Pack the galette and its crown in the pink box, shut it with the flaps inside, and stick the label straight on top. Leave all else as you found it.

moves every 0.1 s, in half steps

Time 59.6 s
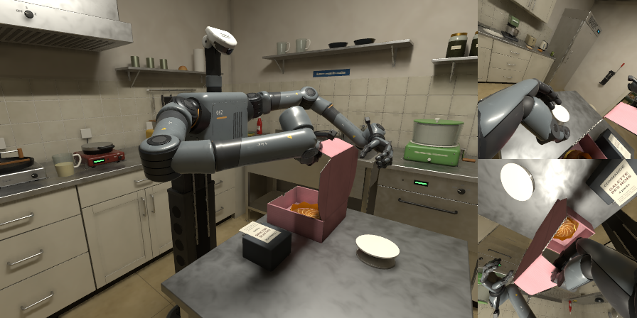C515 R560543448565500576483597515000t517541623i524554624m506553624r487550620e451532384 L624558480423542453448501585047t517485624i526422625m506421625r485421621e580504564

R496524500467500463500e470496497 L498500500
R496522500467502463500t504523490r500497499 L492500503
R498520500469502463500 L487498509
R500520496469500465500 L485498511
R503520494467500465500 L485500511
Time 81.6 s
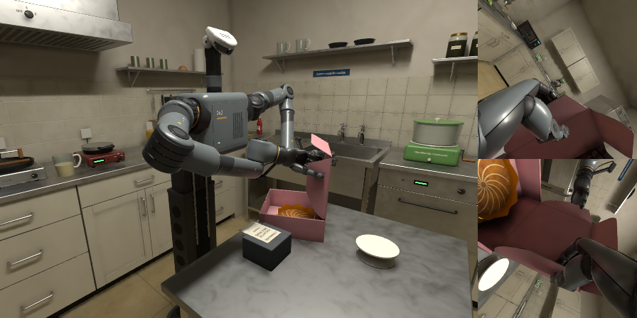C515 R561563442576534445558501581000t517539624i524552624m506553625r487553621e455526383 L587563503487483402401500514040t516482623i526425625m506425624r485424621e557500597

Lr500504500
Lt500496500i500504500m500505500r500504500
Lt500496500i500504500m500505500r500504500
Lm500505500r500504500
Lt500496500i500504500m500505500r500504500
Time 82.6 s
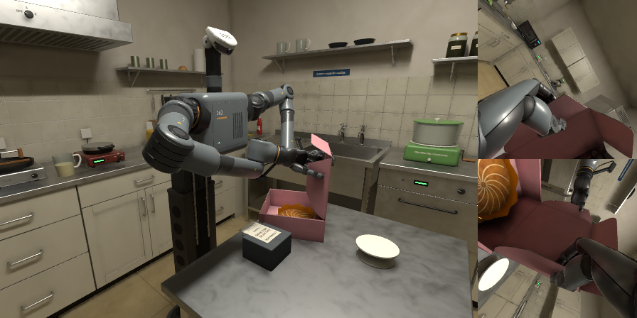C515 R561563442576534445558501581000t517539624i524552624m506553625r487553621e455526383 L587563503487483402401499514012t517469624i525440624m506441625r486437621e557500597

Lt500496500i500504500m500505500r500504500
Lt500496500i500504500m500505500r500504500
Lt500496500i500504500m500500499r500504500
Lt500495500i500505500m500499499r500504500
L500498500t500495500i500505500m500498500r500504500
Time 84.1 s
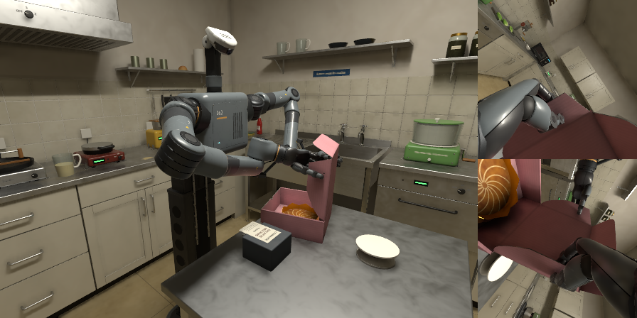C515 R561563441566534434570501571000t517539624i524553624m506553625r487553620e461530385 L597563496513483402401500487000t516461623i524447625m506447624r487448621e564504591

R498498502500510498500 L511500485502478500500
R498498502500512498500 L512500483500478500500
R500500502500512500500 L512500483500478500500
R500498504500510500500 L509500485500480500500
R500498504500508498500 L505500486500482500500
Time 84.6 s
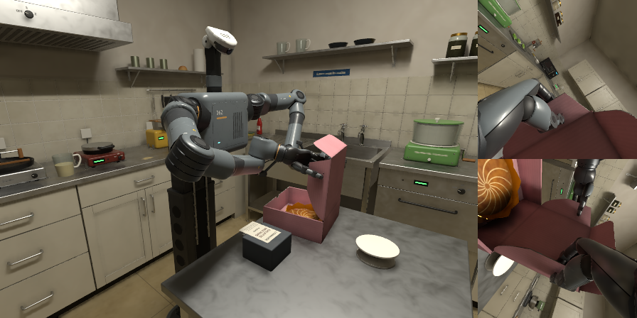C515 R561563441559534427577501564000t517539624i524553624m506553625r487553620e466533387 L601563492532483407405500468000t516461623i524447625m506447624r487448621e571508584

R500498504500508498500 L501498488500484500500
R498498502500506498500 L499500488500484500500
R500498504502506498500 L499500486498484500500
R500498504500506498500 L499500486500486500500
R500498504500506498500 L499498486500486500500
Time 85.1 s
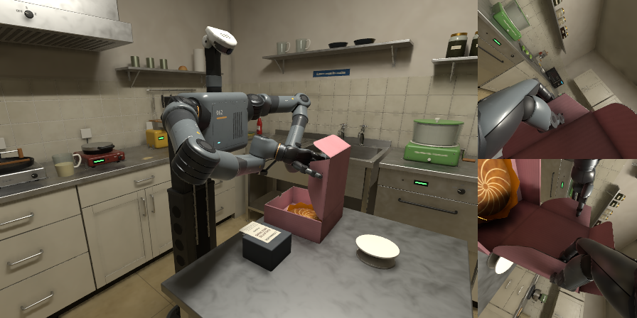C515 R561563442555534424581500559000t517539624i524553624m506552625r487552620e469535389 L601563489545483412411500454000t517461623i524447625m506447624r487448621e575512577

L495498486500486500500e517512463
R500498502500504500500 L492500483500486500500e517516463
Ri500496498r500496498 L490498483498486500500e513522469
R500498502500502498500 L489500485498488500500e508526477
L491500489500492500500e503522488
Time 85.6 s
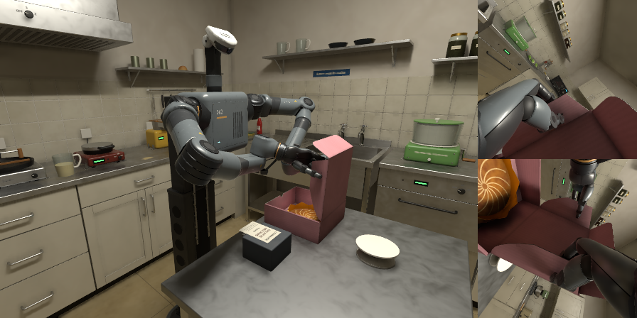C515 R561563441552535422583500556000t518539624i524553624m506552624r487552620e471536390 L600563486557483419418500443000t517460623i524447625m506446624r487447621e578517569

Le498516502
hold
R502498504
hold
hold
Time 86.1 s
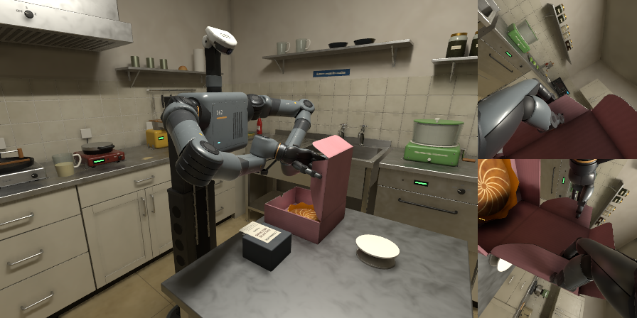C515 R561563441552534422583500555000t518539624i524553624m506551624r487552620e471536390 L600563486558483420419500441000t517460623i524447625m506446624r487447621e578519570

L493498491498498500500
L487498489498494500500e501524488
L485498487500494500500e499528492
L485498487500494502500e499526490
L487498489498496500500e499524492
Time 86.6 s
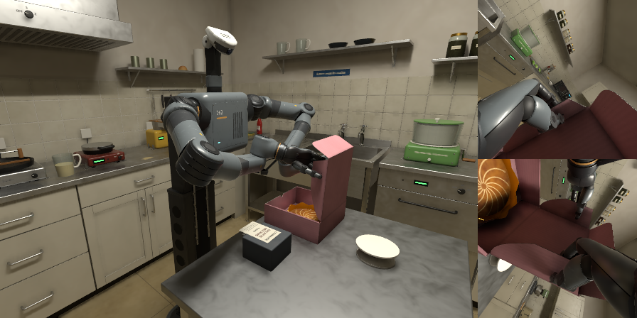C515 R561563442552534422583500555000t518539624i524553624m506551624r487552620e471537390 L597563484563484424423500436000t516460623i524447625m506446624r487447622e578524568

L491500491498498500500e499518494
Rt501517493r500498499 L495498493e498510496
L498498496498504500500e497502506
L510498505498522500500e486480541
L521498514498540500500
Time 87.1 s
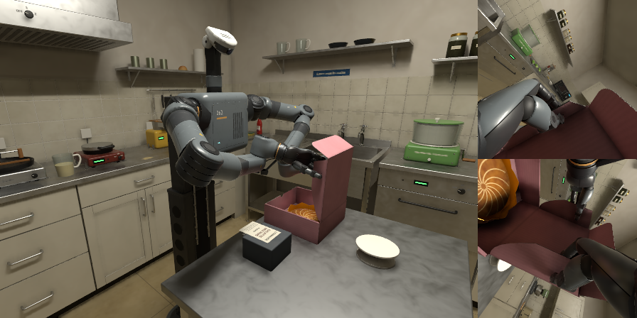C515 R561563441552535422583500555000t517539623i524554624m506551624r487552620e471537390 L598563483559483421420500440000t516461623i524448625m506446624r487447622e577525571

L524500520496548500500
L526500523498548502500
R500498504 L523500516500544502500
L515500507500538500500
L514500505500536500500
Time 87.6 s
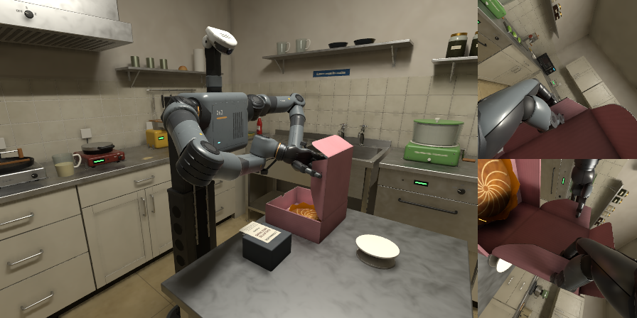C515 R561563442552534422583500556000t517539623i524554624m506551624r487552620e471537390 L603563487522482404403500477000t516461623i524448625m506446624r487447622e569512586

L514500505500534500500t503487495i499508496m500502499r500504498
L508502505502522502500t501495499i500503499m500501500r500501499
L504502504502510502500t500501500i500499500m500499500r500499500
Lt500501500i500499500m500498500r500499500
L502500500500502500500t500499500m500500499
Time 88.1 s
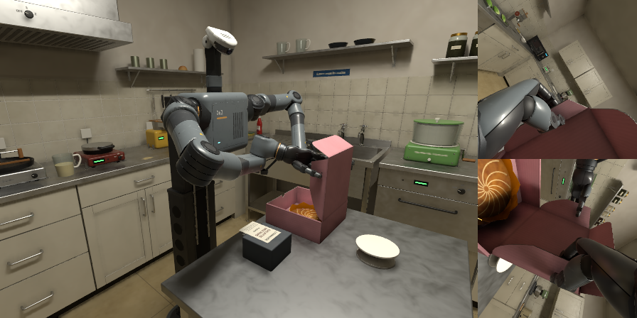C515 R561563442552534422583500556000t517539623i524553624m506552625r487552620e471537390 L604563487505482402400499495001t516463624i524446625m506445624r487446622e566509589

Lt500499500m500499500
L504500504500504500500t500502499i500498500m500497500r500498500
L502502524500510500500t500508499i501486501m500491501r499494500
L500506544500518500500t500503500i501494500m500498501r500496500
L497508552498520500500t500506500i501494499m500494500r499493500
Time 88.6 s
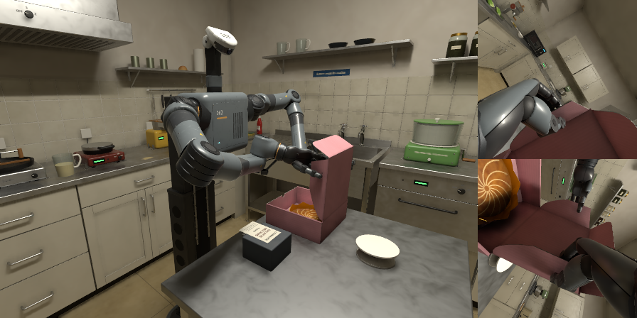C515 R561563442552534422583500556000t517539623i524553624m506552625r487552620e471537390 L605563492496483402400499504013t516468623i525437626m506439624r486441621e564507592

L497508554498520500500t500503500i500499499m500496500
L499508552500522500500t500508500i501493500m500491500r499491500
L503506551500522498500t500503500i500498500m500497500r500497500
L526488541503524490500t500507500i501494500m500493500r499494500
L552472529508530483500t501510500i501490500m500490500r499490500
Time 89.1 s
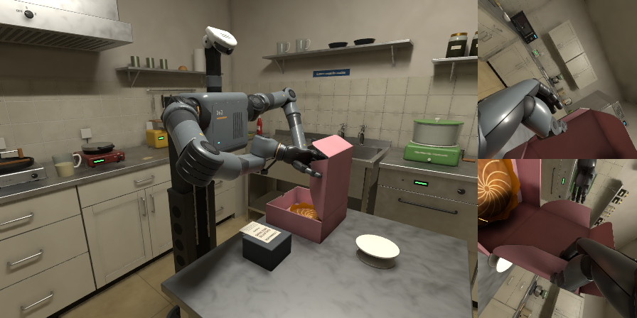C515 R561563442552534422583500556000t517539623i524553624m506552625r487552620e471537390 L606564506475484404403502525025t516474623i525433625m506432624r486433621e560504596

L569472513514540477500t501511500i501488500m500489500r499490500
L575482495518548476500r499492499e540526464
L567496470522552480500e556534441
L553506449525552486500r500498500
L527504428529552489500
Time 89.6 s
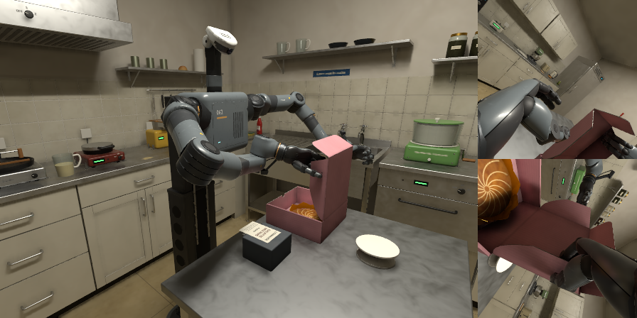C515 R561563442552534422583500556000t517539623i524553624m506552625r487552620e471536390 L622561502434508425426510566047t517485623i526421625m506421624r485421621e571512584

L504494416531550491500
L485484428527538492500
L474478453519522494500
L482482478508510497500
L492492497
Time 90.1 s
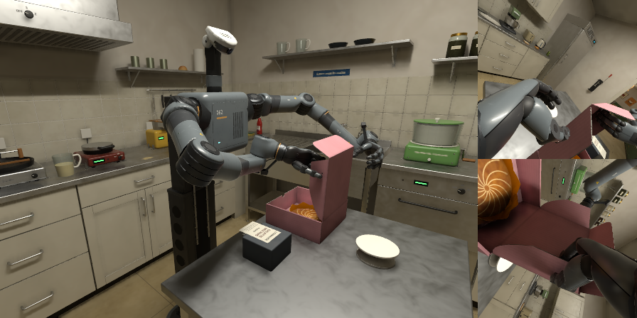C515 R561563442552534422583500556000t517539623i524553624m506552625r487552620e471536390 L618559486416525452450497587048t517485623i526421625m506421624r485421621e578512570

L498498502500500500500
hold
hold
hold
L498500500
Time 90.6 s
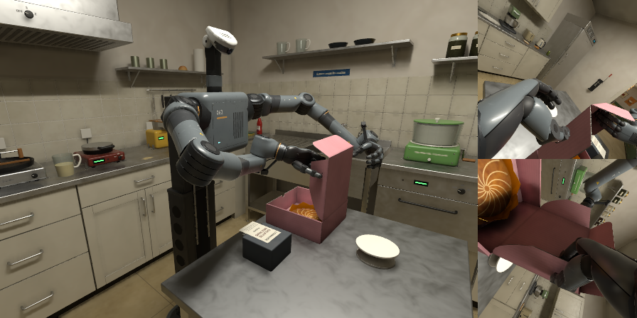C515 R561563442552534422583500556000t517539623i524553624m506552625r487552620e471536390 L618559487416525452450497586048t517485623i526421625m506421624r485421621e578511570

hold
L492498499
L480498496498500498500
L470496495498500496500
L468494497498500496500
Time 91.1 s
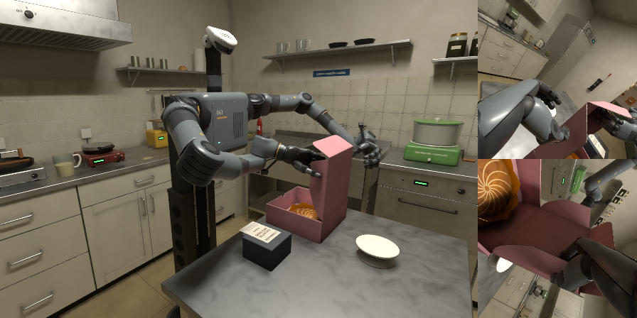C515 R561563442552534422583500556000t517539623i524553624m506552625r487552620e471536390 L615558486416525452450499587048t517485623i526421625m506421624r485421621e577510573

Rt501516494i500495498m500489493r500498499 L470494497
L476498496
L480500494
L480500494
L480500494t499500500
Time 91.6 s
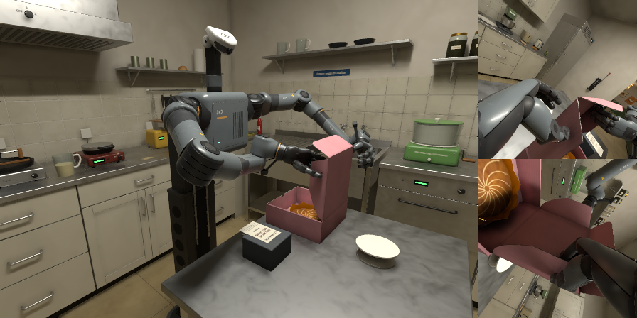C515 R561563442552534422583500556000t517539623i524553624m506552624r487552620e471536390 L608558485416526452450500587048t517485623i526421625m506421624r485421621e575508577

L478500494
L479500492
L481498486
L484500480
L484500478
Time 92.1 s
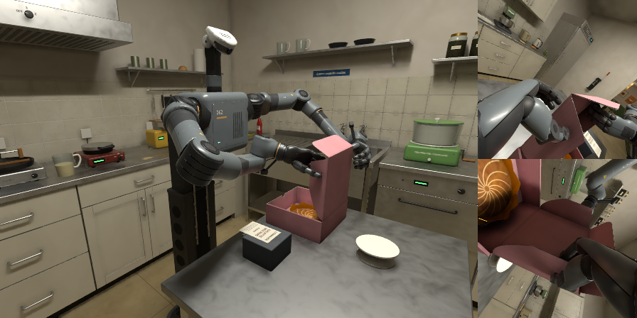C515 R561563442552534422583500556000t517539623i524553624m506552624r487552620e471536390 L603558481416526452450499587048t516486623i526421625m506421624r485421621e574507578

L486500483498494500500t501499500i500501500r500503500
L487498487498486500500t501492500i500504500m500502500
L489498493500482500500t502485498i499508499m500504499r500505500
L488498495500480498500t502476496i499512498m500507499
L491498493500478500500t501486498i500507499m500504500r500503500
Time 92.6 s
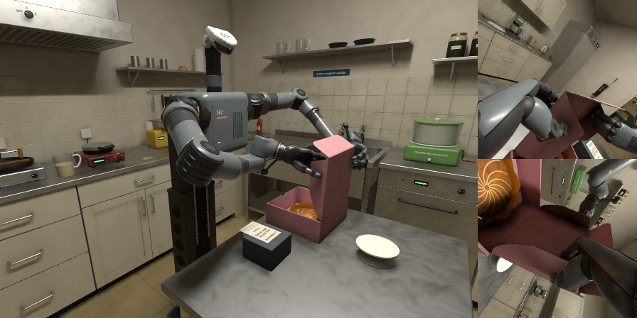C515 R561563442552534422583500556000t517539623i524553624m506552624r487552620e471536390 L600558478423526442440500580031t517474622i526427624m506425624r485425621e571506582

L491500493500478500500t500495499i499507499m500504500r500504500
L493500491500482500500t500499500i499507499m500504500r501507500
L497500492500488500500t500498500i500507499m500504500
L499500492500490500500t500496500m500503500r500505500
L501500492500490500500t500493499i500505500m500503500r500503500
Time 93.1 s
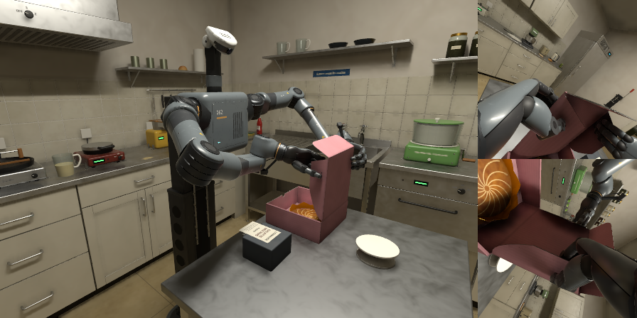C515 R561563442552534422583500556000t517539623i524553624m506552624r487552620e471536390 L600558475433526431428500569019t517469622i525435623m506431624r486433621e568504586

L501500494500492500500t501492498i500505499m500504499r500503500
L500498496t501491497i500506499m500504499r500503500
Lt501491498i500506499m500504500r500503500
Lt501491498i500506499m500503500
L500500500t500491498i500507499m500503500r500502500
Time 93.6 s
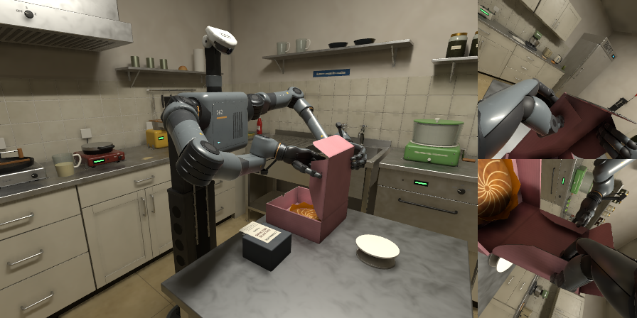C515 R561563442552534422583500556000t517539623i524553624m506552624r487552620e471536390 L601558474435526428426500567007t517462621i525439623m506437623r486438621e568504587

Lt500496499i500505499r500503500
Lt499500500i500503499r500503500
Li500503499m500501500r500503500
Lt500497499i500504499m500501500
Lt500494498i500505499m500502500r500503499
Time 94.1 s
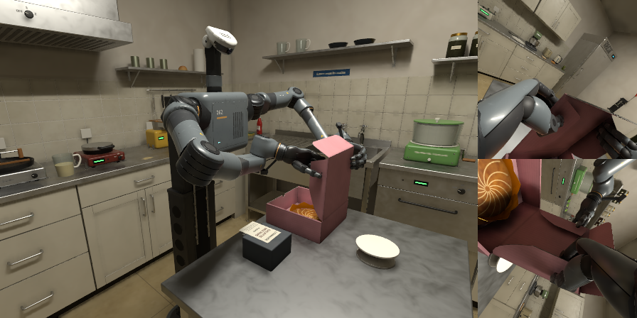C515 R561563442552534422583500556000t517539623i524553624m506552624r487552620e471536390 L601558474435526428426500567005t517462621i525441623m506439623r486440622e568504587

Lt500491497i500506498r500504498
R496498496500488498500 Lt501488496i499508497m500503499r500504498
R489500489500466498500 Lt500493498i500505498m500501500r500503499
R484500482500452498500 Lt501491497i500507498m500502499
R480500482500448500500e397436466
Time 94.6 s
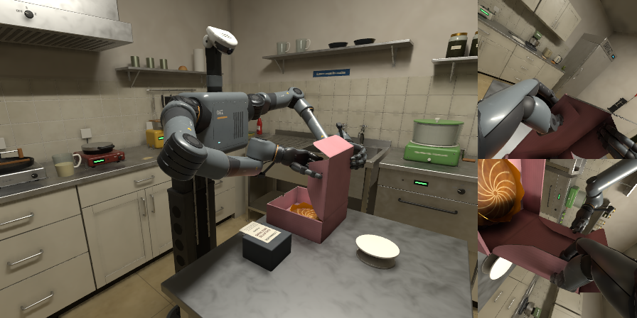C515 R560563441568534435569500572000t517539623i524553624m506552624r487552620e459530384 L601558475435526428426500567002t516460621i525442623m506441623r486442621e568504587

R482500482500446500500e402440479 Lt501493497i500506498e500494500
R488500483500448500500 Lt501492498i500507498m500502500
R491500485502452500500
R493502487502458500500
R493504485500464502500t501515495m500490495r500499500 L500500502t500490497i500508498m500503499
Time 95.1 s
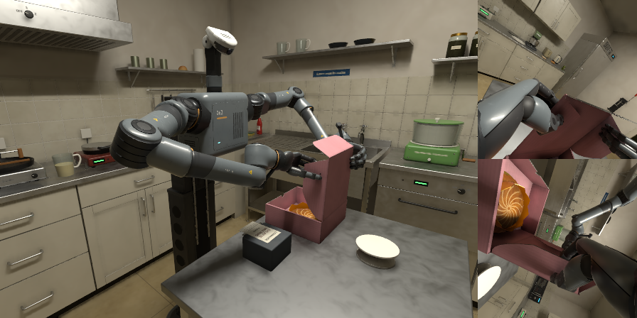C515 R558563439590533473529499596000t517539623i524553624m506552624r487552620e436525383 L601558474435526428426500567001t516460622i524443623m506442623r486442621e568504587

R494504483500474502500t500507498i500498499m500496497
R495502487500486500500t500499500i500500499m500501500r500501500 Lt501489496m500503499
R498502496500494500500i500501500 Li500508497m500504499
R500502498500496500500m500499500 L500500500
R500502498500494500500m500500499r500501500 Lt501488496
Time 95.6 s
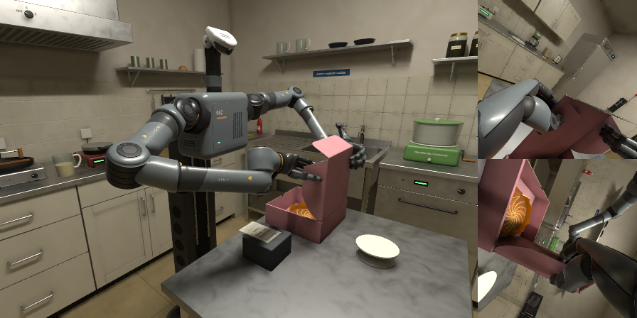C515 R557563437593534486515500599000t517537624i524554623m506553625r487553620e429537387 L600558475435526428426500567001t516460622i524443624m506443624r486442621e568504587

R500500498502494500500t500500499i500501500
R484494500502490500500t500494500i501507501m500509500r499507500
R462486502500486500500t500493500i501508501m500506500r500504500
R449482505498484500500t500494500i501507500m500508500r499507501
R447480507500482500500t500498500i500503500m500503500r500504501
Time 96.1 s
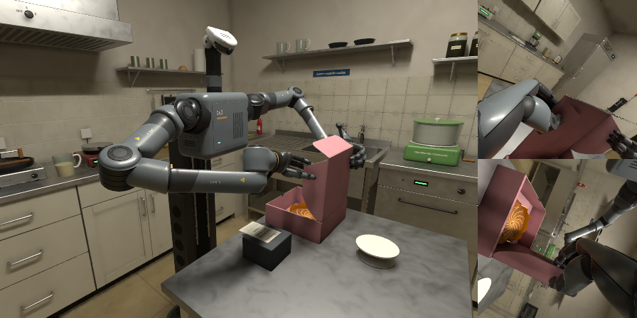C515 R550561438594534497504500600014t517531623i525562624m506561624r486559620e422538389 L601558475435526428426500567001t516460622i524443624m506443624r486442621e568504587

R449480505500482500500t500495500i501506500m500506500r499508501
R449480503500482500500t500498501i500504501m500503501r500504500 Li500508497m500505498
R453478486510490501500t500494500i501507500m500507500r499507500
R457476462524500500500t500490500i501511500m500510500r499510500
R461480440540508504500t500488500i501512500m500512500r499511500
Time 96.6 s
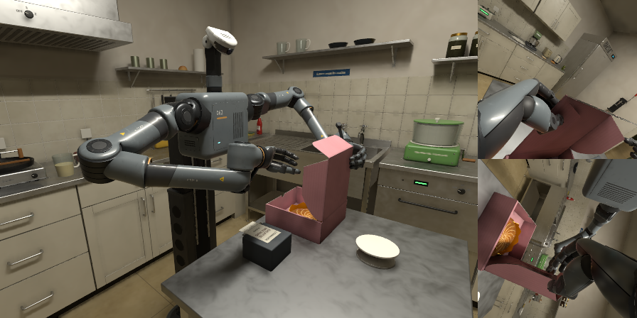C515 R536555435594534510493491599031t517524624i526572624m506571624r485571621e409536395 L601558475435526428426500567001t516460622i524443624m506443624r486442621e568504587

R469486425553514511500t500491500i501507500r499509500
R487494422559516516500
R506504432558516520500r500502500
R527510446558516526500
R540510458556516529500
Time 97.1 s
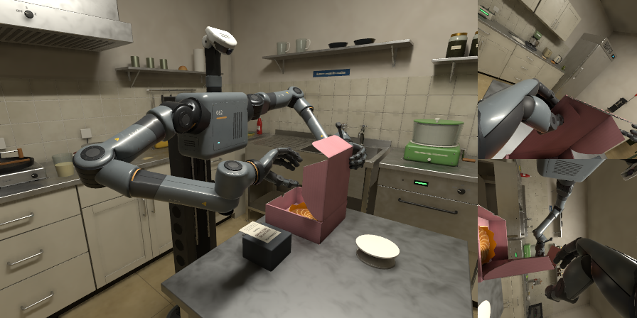C515 R535554417589542518511442581047t517515624i526579624m506579625r485579621e405541399 L600558475435526428426500567001t516460622i524443624m506443624r486442621e568504587

R549508466553518531500
R555506475551518533500
R558500483551518537500
R557496489547518539500
R555492495544520540500
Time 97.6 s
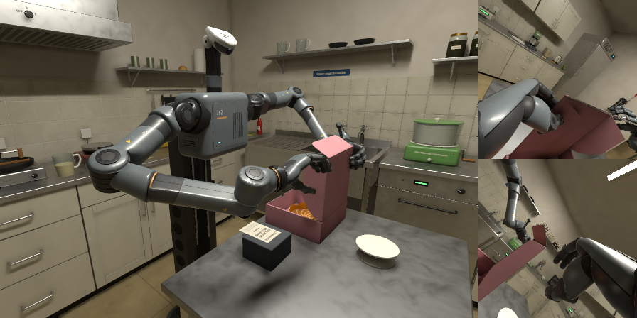C515 R549556411576559529545421541047t517515624i526579624m506579625r485579621e417541393 L600558475435526428426500567001t516460622i524443624m506443624r486442621e568504587

R552486501546520541500
R545482508544520540500
R539480514542520542500
R531482517542522544500
R524484520542522544500 Lt502488496m500506497
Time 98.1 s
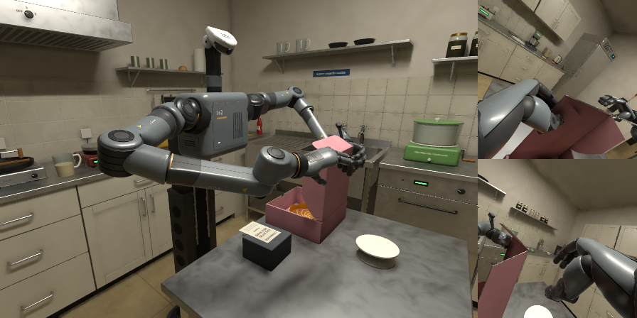C515 R560552414556569545579438497047t517515624i526579624m506579625r485579621e428527385 L601558474435526428426500567001t516460622i524443624m506443624r486442621e568504587

R514490523540522544500
R504496526540522544500
R489512529540524544500
R477528532538524544500
R475532528533520537500
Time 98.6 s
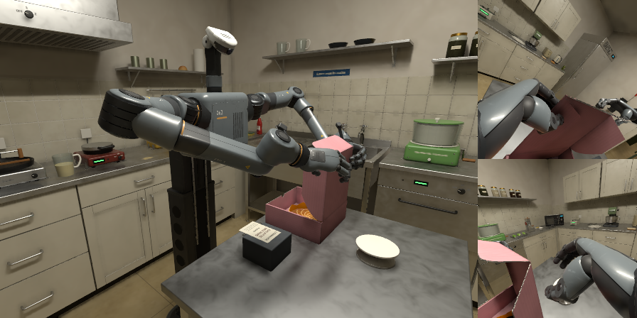C515 R559554422538568563591484462047t517515624i526579624m506579625r485579621e434505383 L601558475435526428426500567001t516460622i524444624m506443623r486443621e568504587

R478528522522514524500
R487520513513508513500
R493510505505502507500
hold
R500500502
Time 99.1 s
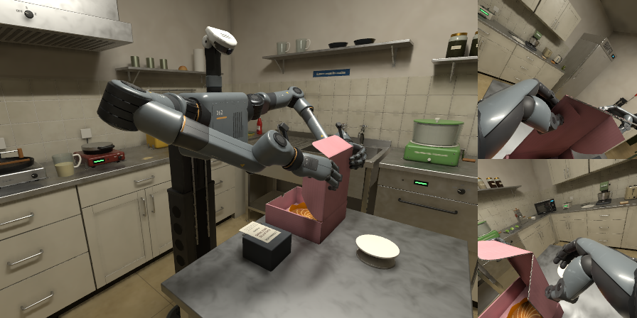C515 R556558426535564568589500454047t517515624i526579624m506579625r485579621e434503383 L601558475435526428426500567001t516461622i524444624m506443623r486443621e568504587

hold
hold
R501500508
R504500516500498500500
R504498518
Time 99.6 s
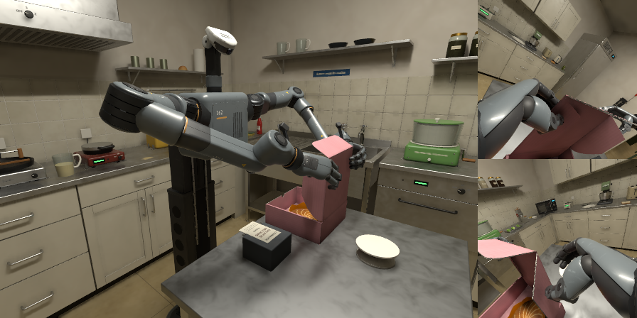C515 R557559428534564569589500455047t517515624i526579624m506579625r485579621e435503383 L600558475435526428426500567001t516461622i524444624m506443623r486443621e568504587

R502498516500498500500
R502500516
R506500519
R506500519
R508498519
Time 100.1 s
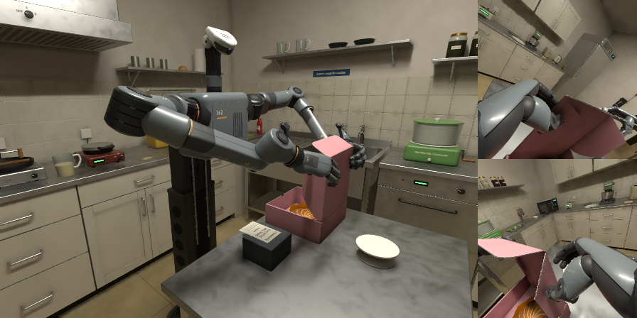C515 R558558433533564569590500456048t516515624i526579624m506579625r485579621e437506382 L600558475435526428426500567001t516461622i524444624m506443623r486443621e568504587

R512500519
R516500518
R516498518
R516500518500502500500t501503500i500498500m500498500r500497500
R513502515500508500500t501507499i500497500
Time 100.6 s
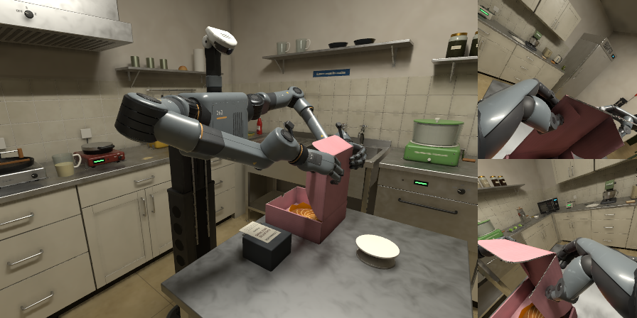C515 R562559438534565568589501455046t517515624i526578624m506578625r485578621e443509381 L601558474435526428426500567001t516460622i524444624m506443623r486443621e568504587

R511500511500516500500t501514498i499493499m500496499r500495500
R509500511500518500500t502522496i499489499m500494499
R507498509500518498500t502518497i499491499r500496500
R507500511500518498500t501509498m500495499r500497500 Lt502487495m500507496r499501500
R507500511500518500500t500505499i499492499m500495500r501493500 Lt502488496i500507498m500506497r499500500
